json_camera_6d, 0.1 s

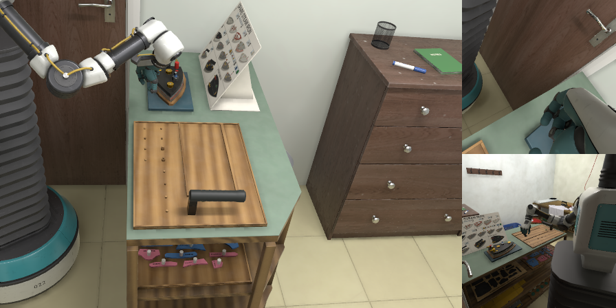R -283 -220 1614, -12 78 61, -59 -55 59, 19, tips 17 22 106, 17 69 107, 6 44 73, -10 40 65, -22 39 59. Base. Camera 979, 13 -78 -61
{"arm": {"position": [-0.283, -0.220, 1.614], "rotation": [-0.795, 0.292, -0.531, -0.594, -0.550, 0.587], "gripper": 0.019, "thumb": [0.017, 0.022, 0.106], "index": [0.017, 0.069, 0.107], "middle": [0.006, 0.044, 0.073], "ring": [-0.010, 0.040, 0.065], "little": [-0.022, 0.039, 0.059]}, "base": [0.000, 0.000, 0.000]}

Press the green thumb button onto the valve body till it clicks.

{"arm": {"position": [-0.306, -0.188, 1.567], "rotation": [-0.635, 0.413, -0.653, -0.762, -0.475, 0.440], "gripper": 0.017, "thumb": [0.017, 0.024, 0.106], "index": [0.017, 0.068, 0.108], "middle": [0.006, 0.044, 0.075], "ring": [-0.010, 0.040, 0.067], "little": [-0.021, 0.038, 0.060]}, "base": [0.000, 0.000, 0.000]}
